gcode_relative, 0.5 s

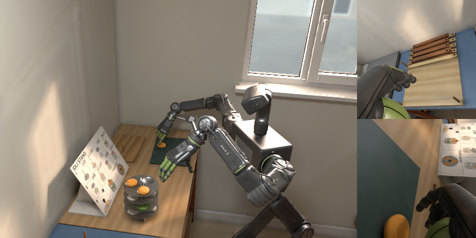R 303 -636 64, 26 -22 -94, 63 77 0, 45, tips 15 6 124, 15 88 126, 7 44 74, -10 40 66, -21 39 59. L 501 202 423, 0 0 -100, -100 0 0, 96, tips 15 12 123, 21 -106 124, 4 -106 125, -13 -107 122, -28 -104 102. Base. Camera 869 1217 1194, -30 -84 -45, -94 33 3

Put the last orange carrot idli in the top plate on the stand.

T1 G91 G1 X-0.4 Y-0.5 Z-26.5 A0.0 B0.0 C0.0 S38.1
T1 M100 (thumb) 0.0 4.7 0.0
T1 M100 (index) 0.0 -4.2 0.0
